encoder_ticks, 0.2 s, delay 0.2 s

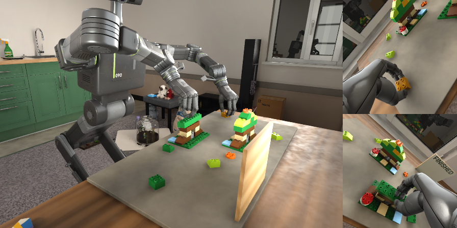R joints 114 19 -108 121 58 -81 108, 443 -3 852, 2 0 -100, 100 1 2, 5, tips 16 37 123, 23 57 124, 6 57 122, -10 40 63, -21 40 57. L joints 94 83 -103 116 70 -38 18, 456 341 772, 0 0 -100, -92 40 0, 26, tips 15 -27 124, 24 -67 125, 6 -67 125, -10 -42 56, -22 -42 51. Torso joints 189. Base. Camera 880 -691 1117, -57 76 -31, 80 60 1
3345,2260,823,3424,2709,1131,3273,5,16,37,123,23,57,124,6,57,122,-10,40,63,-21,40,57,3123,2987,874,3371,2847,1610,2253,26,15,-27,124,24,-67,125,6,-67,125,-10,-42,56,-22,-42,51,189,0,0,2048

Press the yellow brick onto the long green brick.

3322,2257,806,3421,2686,1138,3283,19,15,32,124,24,65,126,7,67,128,-10,40,66,-21,39,60,3124,2986,875,3370,2850,1609,2252,11,19,-58,111,21,-51,120,5,-52,119,-11,-43,56,-22,-42,51,188,0,0,2048
